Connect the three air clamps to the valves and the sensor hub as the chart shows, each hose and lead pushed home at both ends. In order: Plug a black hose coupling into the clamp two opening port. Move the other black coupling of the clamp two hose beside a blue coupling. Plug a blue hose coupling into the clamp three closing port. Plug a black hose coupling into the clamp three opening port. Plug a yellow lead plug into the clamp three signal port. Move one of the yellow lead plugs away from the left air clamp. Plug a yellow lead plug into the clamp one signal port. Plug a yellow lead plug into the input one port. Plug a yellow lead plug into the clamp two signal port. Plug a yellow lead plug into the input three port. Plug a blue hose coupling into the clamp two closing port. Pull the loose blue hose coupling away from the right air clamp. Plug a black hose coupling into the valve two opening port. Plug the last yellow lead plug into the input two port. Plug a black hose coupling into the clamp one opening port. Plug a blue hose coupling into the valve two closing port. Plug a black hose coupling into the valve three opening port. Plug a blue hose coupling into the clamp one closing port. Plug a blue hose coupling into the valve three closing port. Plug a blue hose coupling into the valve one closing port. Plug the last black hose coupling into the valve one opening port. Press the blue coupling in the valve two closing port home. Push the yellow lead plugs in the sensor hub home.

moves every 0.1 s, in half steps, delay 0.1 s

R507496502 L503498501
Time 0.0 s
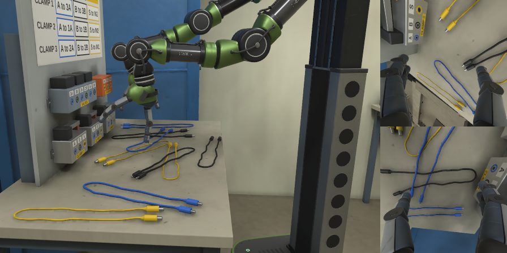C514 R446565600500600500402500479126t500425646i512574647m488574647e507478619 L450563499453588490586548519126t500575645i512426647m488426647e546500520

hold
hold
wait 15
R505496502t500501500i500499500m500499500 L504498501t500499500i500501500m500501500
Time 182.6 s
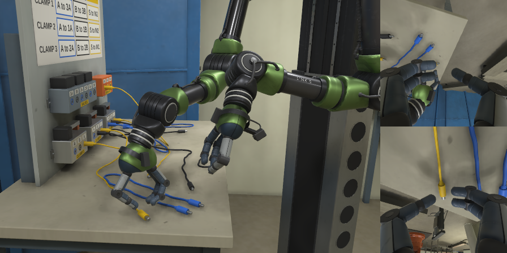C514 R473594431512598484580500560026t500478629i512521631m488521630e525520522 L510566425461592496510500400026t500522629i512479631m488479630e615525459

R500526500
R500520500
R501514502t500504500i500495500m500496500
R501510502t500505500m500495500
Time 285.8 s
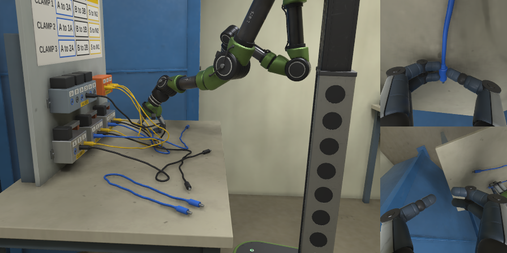C514 R531544677467594508472499404026t500478630i512521630m488521631e617526624 L456599618498598520401500487008t500512627i512488629m488487630e536518554

L503500497
L504496499
L506488500
L512478509500502500500t500491495
L518466519500504500500t500494497i500505498m500505497
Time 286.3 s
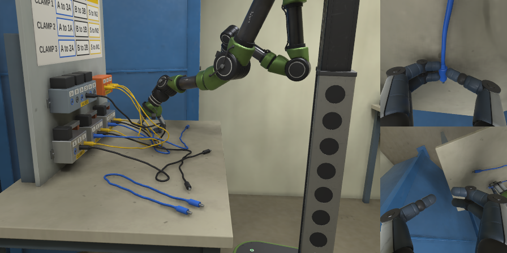C514 R531544677467594508472499404026t500478630i512521630m488521631e617526624 L457599618498598520401500487007t500512627i512487629m488488630e537519554

L528454530500506500500
L536448540500508500500m500506498
L543446548500510500500i500505498
L550446554502512499500
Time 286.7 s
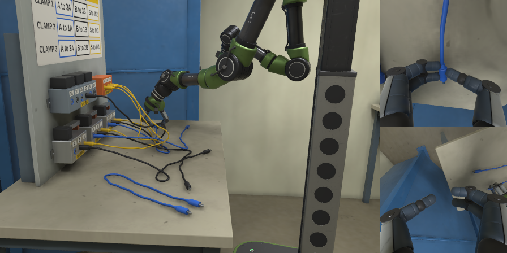C514 R531544677467594508472499404026t500478630i512521630m488521631e617526624 L461592623498598520400500491008t500512627i512487629m488488630e540519554

L552452555500512500500
L555456552500512500500
L559464551500512500500
L562468548502514499500
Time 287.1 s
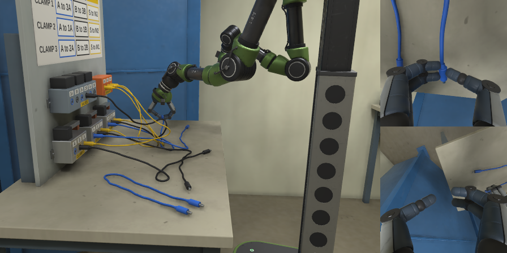C514 R531544677467594508472499404026t500478630i512521630m488521631e617526624 L469584632499598520400500497007t500512627i512487630m488488630e543520556

L565474544502514499500
L567476544500514500500
L567478544500514500500
L563478543500514500500
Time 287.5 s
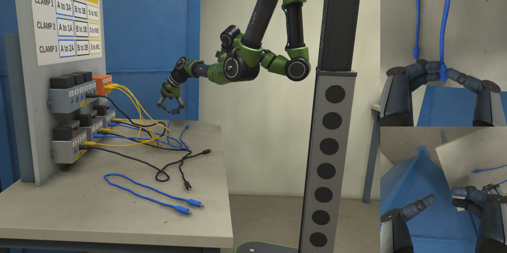C514 R531544677467594508472499404026t500478630i512521630m488521631e617526624 L480580640501598520400500505007t500512627i512487630m488488630e546520557

L557480539499514498500
L548482533499512498500
L537486525
L526490514502504499500
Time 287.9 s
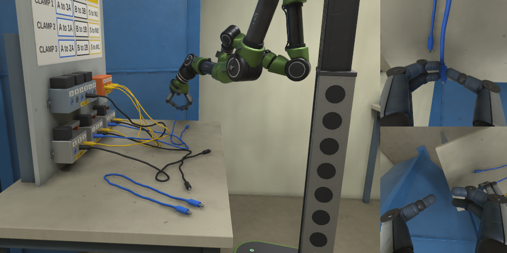C514 R531544677467594508472499404026t500478630i512521630m488521631e617526624 L489577647503598519401500513007t500512627i512487630m488488630e548520559

L515494505
hold
hold
hold
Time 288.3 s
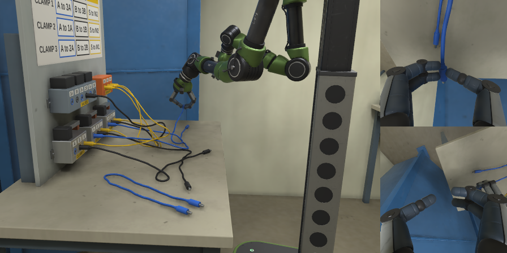C514 R531544677467594508472499404026t500478630i512521630m488521631e617526624 L491576648503598520401500514007t500512627i512487630m488488630e549520559

L504494488500498500500
L508488474500494500500
L515478448499490498500
L522468426501484497500
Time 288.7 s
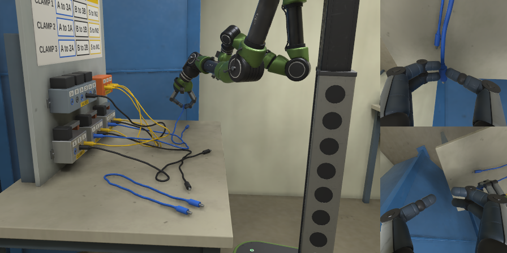C514 R531544677467594508472498404026t500478630i512521630m488521631e617526624 L492575645503598520401500511007t500512627i512487630m488488630e550521556

L529460400501478497500
L532454384501474497500t500492496i500506497m500507497
L533452373501472496500t500491495i500507496m500507496
L529450368500470494500t500490494i500508496m500508495
